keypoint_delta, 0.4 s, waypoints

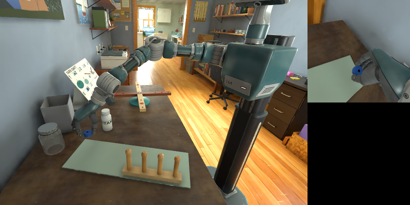R -258 407 504, -1 100 0, -89 -1 -46, 25, tips 17 29 126, 21 70 127, 3 69 128, -13 77 122, -27 79 110. Base. Camera 1318, 1 46 89, 100 -3 0

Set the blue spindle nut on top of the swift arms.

R542460640490500498520501505t500525493i499489498m500488496l500500500 B500500500
